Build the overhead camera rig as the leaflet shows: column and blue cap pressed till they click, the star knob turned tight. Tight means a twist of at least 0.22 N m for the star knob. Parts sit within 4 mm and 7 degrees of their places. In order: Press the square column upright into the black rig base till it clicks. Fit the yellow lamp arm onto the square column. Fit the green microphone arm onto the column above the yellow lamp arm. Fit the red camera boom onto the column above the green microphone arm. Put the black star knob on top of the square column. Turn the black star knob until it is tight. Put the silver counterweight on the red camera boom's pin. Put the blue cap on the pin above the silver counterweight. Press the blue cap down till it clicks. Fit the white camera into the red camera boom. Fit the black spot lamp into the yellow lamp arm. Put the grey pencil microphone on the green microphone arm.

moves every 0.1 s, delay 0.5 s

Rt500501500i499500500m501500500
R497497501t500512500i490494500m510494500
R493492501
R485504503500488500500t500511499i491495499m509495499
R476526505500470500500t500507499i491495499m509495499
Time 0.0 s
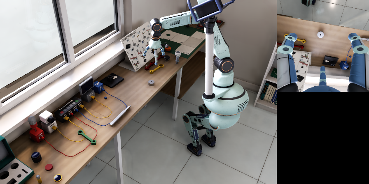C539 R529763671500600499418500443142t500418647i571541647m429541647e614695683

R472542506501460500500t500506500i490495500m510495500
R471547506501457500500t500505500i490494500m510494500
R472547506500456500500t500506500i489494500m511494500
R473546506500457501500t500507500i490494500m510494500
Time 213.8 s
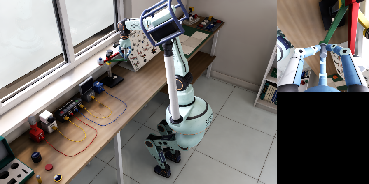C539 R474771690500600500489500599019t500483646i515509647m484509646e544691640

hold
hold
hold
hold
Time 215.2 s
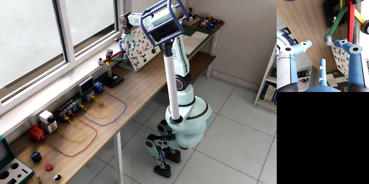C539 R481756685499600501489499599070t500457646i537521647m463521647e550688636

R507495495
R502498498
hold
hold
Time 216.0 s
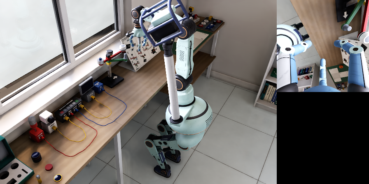C539 R500742673500600501489499599070t500457646i537521647m463521647e570684622

hold
hold
hold
hold
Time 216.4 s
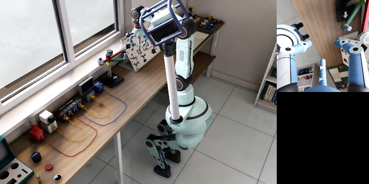C539 R499742673500600501489499599070t500457646i537521647m463521647e569684622

hold
hold
hold
hold
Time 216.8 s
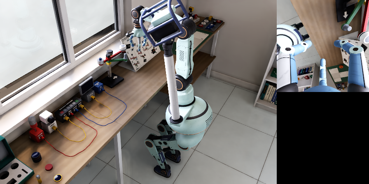C539 R499742673500600501489499599070t500457646i537521647m463521647e569684622

done
